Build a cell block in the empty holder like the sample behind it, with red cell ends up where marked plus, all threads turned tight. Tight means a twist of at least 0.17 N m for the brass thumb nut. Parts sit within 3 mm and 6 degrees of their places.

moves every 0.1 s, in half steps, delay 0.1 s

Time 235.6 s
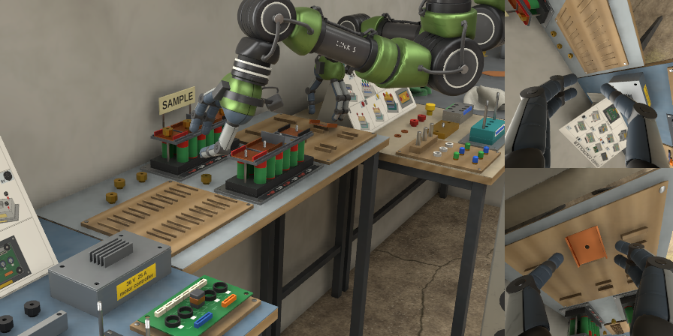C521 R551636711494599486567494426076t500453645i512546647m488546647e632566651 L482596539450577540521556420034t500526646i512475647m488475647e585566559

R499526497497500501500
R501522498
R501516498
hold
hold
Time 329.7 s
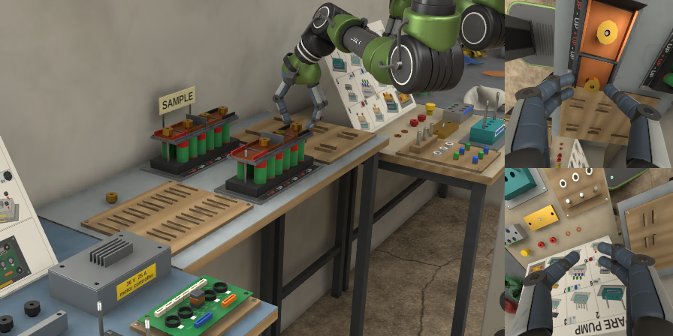C521 R601597730500600499424499435027t500478645i512521646m488521647e632566649 L529621645501600500407501537040t500529645i512472646m488471646e576566558

L496500503499362502500t500500502i500502501m500502501
L498500499499368502500t500496500i500503500m500503500
L497502496499406502500t500488497i500510498m500510498
L497502494t500496500i500505500m500504500
L497504494m500503501
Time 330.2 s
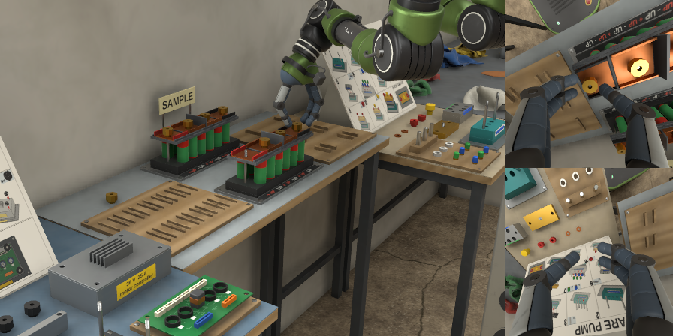C521 R601597731500600499424499435027t500478645i512521646m488521647e632566649 L528621646500600500414500448027t500521645i512478646m488477646e571564573

L500504496500496500500t500499500i500499500m500500501
L501506498t500495499i500503499m500503499
Lt500497500i500503500m500504500
L501504498500500500500t500503501i500503501m500504500
Li500502501m500503501
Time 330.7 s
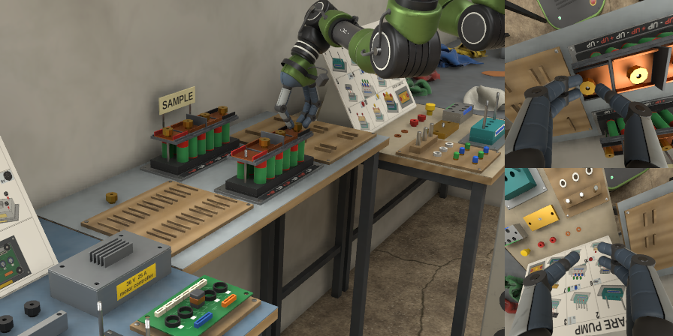C521 R601597730500600499424499435027t500478645i512521646m488521647e632566649 L528622646500600500419500442018t500517644i512483645m488482646e570564574

L501500498i500504501m500504501
Li500505500m500499500
Lt500496499i500503499m500503499
Lt500485494i500511495m500511495
Lt500476489i500518492m500519492
Lt500481492i500515493m500515494
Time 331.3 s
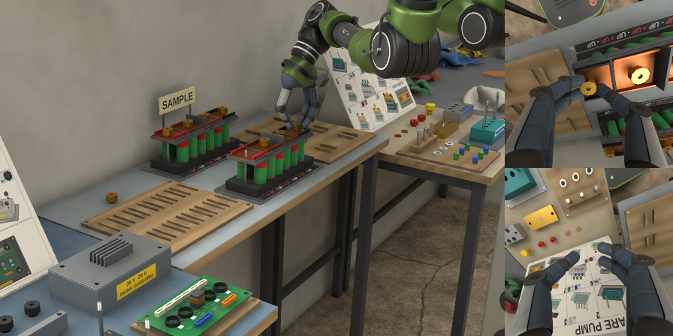C521 R601597730500600499424499435027t500478645i512521646m488521647e632566649 L528623646500600500419500442015t500518644i512486646m488486646e570564574

Lt500484494
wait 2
L501498498500516500500t500484493i500514494
L501500498500534500500
L501500498500548500500
L499498497500552500500t500481492i500516493m500515494
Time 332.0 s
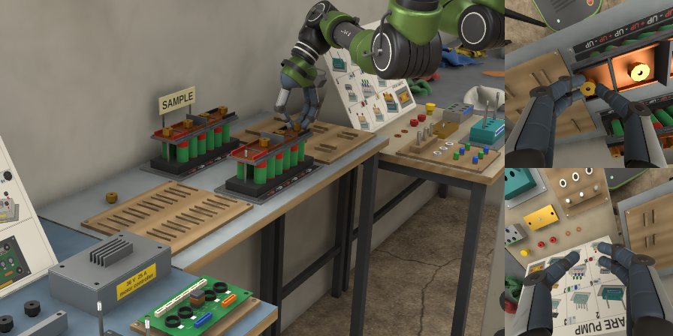C521 R601597730500600499424499435027t500478645i512521646m488521647e632566649 L528623646500600500415500448012t500516644i512487646m488487646e571564573

L499498497500552500500t500479490i500518492m500517493
L499498497499552502500t500476488i500520490m500519491
L501498498499554502500t500477488m500520491
L501498498502554501500i500521490
L501498498502554501500
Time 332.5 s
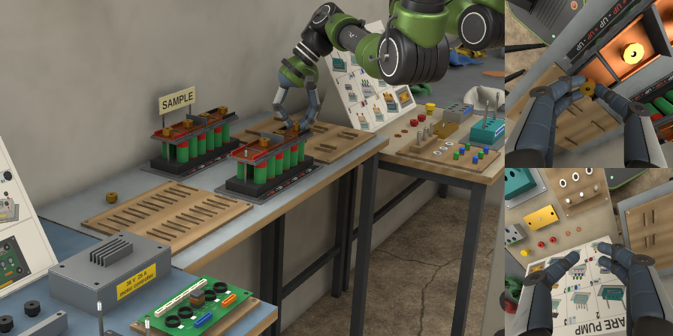C521 R601597730500600499424499435027t500478645i512521646m488521647e632566649 L528623646500600499401500487012t500516644i512487646m488487646e573565568

L499498497502554501500
L499498497500554500500
L499498497500550500500
L499498497500536500500
hold
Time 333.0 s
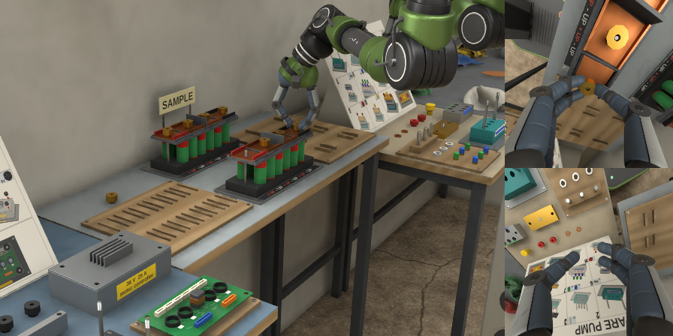C521 R601597730500600499424499435027t500478645i512521646m488521647e632566649 L528623646500600499403500524012t500515644i512486646m488487646e575566561

hold
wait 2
Lt500488495i500511496m500510496
Lt500501500i500501500m500501500
Lt500502500i500499500m500499500
Lt500503500i500498500m500498500
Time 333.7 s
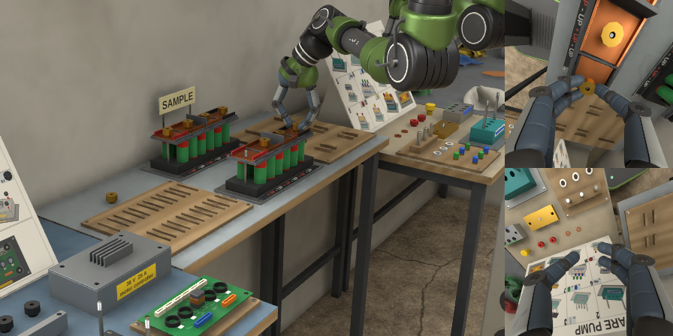C521 R601597730500600499424499435027t500478645i512521646m488521647e632566649 L528623646500600500404500529013t500516644i512485646m488486646e575566560

L500500496m500498500
Li500499499
Lm500499499
hold
L502496496t500501500i500499500m500499499
L502488496
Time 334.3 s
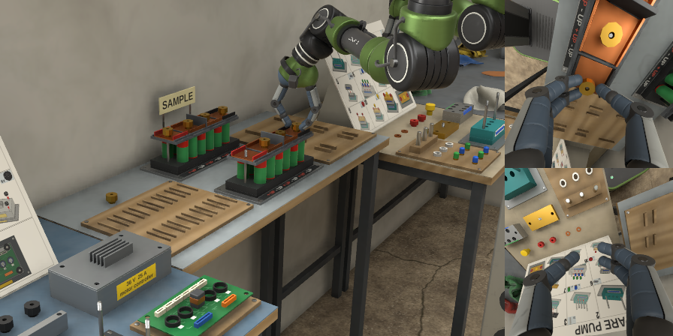C521 R601597730500600499424499435027t500478645i512521646m488521647e632566649 L528623646500600500404500530019t500519644i512482646m488483646e575566560

L497476494
L487464491500498500500t500499500
L466462478500494500500t500499500m500499500
L436468462499490502500t500501501i500497501m500497501
L407480444497486501500t500503501m500496501
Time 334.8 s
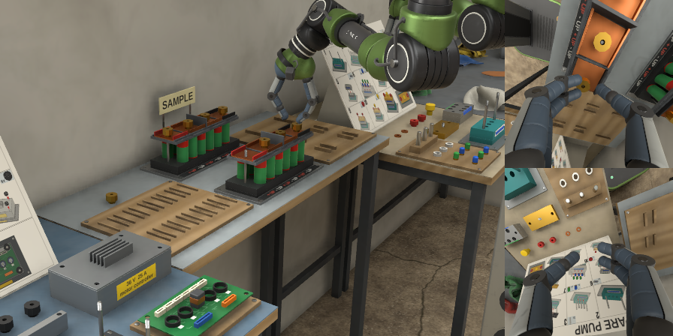C521 R601597730500600499424499435027t500478645i512521646m488521647e632566649 L524617644500600500404500528020t500519644i512482646m488482645e575566560

L384490432497484501500t500504501i500497500
L376496426497482501500t500503501i500498500
L373498424497482501500t500502501
L374498422497482501500t500502501i500498500m500498500
L372500421497482501500i500499500
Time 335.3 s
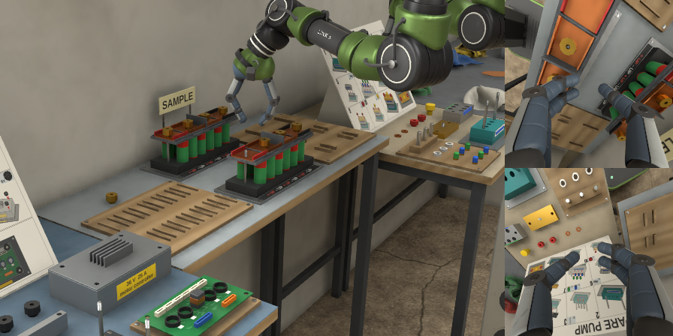C521 R601597730500600499424499435027t500478645i512521646m488521647e632566649 L500615630500600498401501516028t500523645i512478647m488478646e572566561

L372500421499484502500m500499500
L372500421499484502500
L376498423501484503500t500501500i500499500m500499500
L379498425501484503500
L383498427501486503500
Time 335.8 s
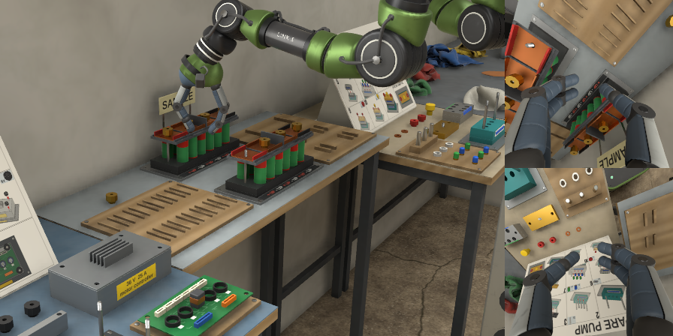C521 R601597730500600499424499435027t500478645i512521646m488521647e632566649 L476616616501600498400501505030t500524646i512477647m488477646e563565566

L381498426501486503500
L379498425501486503500
L378496422503486504500
L382502424504488502500
L389516428504490502500
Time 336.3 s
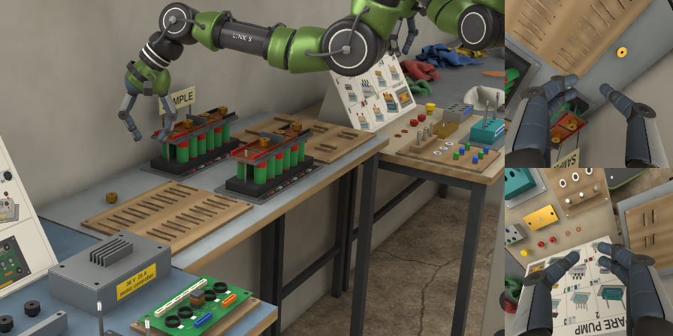C521 R601597730500600499424499435027t500478645i512521646m488521647e632566649 L448616599500600499400500494031t500525646i512477647m488476646e547561568

L408542438502492501500
L434572454
L462588473
L484586487
L497568496
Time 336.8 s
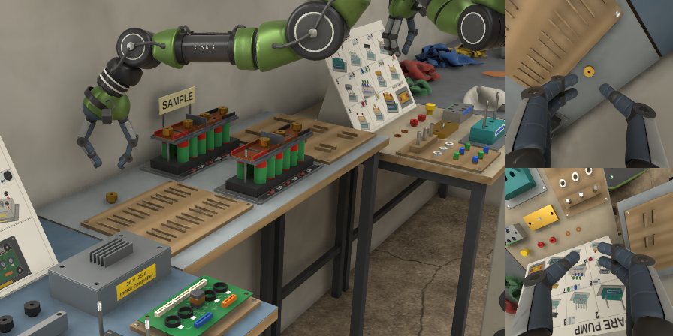C521 R601597730500600499424499435027t500478645i512521646m488521647e632566649 L431628589500600500401501490032t500525646i512477647m488476646e531554568

L501544498
L503522499
hold
hold
hold
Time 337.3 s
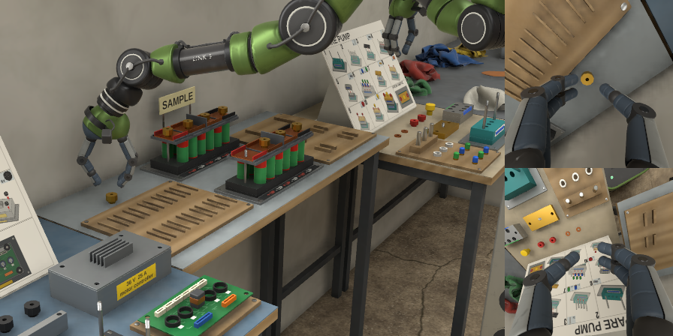C521 R601597730500600499424499435027t500478645i512521646m488521647e632566649 L431636588500600500401500490032t500525646i512477647m488476646e528551569

hold
hold
L502498501
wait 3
L503502499
L503506499
L503516499
L503526499500498500500
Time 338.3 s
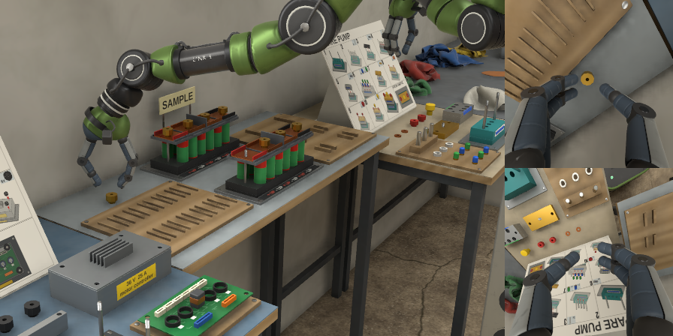C521 R601597730500600499424499435027t500478645i512521646m488521647e632566649 L431636589500600500401500490032t500525646i512477647m488476646e528551569

L503532499
L503532499
L503524499
L503516499
L503508499
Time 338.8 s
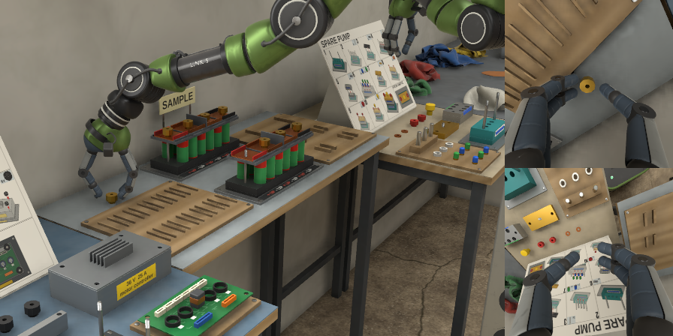C521 R601597730500600499424499435027t500478645i512521646m488521647e632566649 L431643589500600500401500489032t500525646i512477647m488476646e524549570

hold
hold
Lt500495500i500504500m500504500
Lt500494500i500505500m500505500
Li500505500
Lt500494500i500505500m500505500
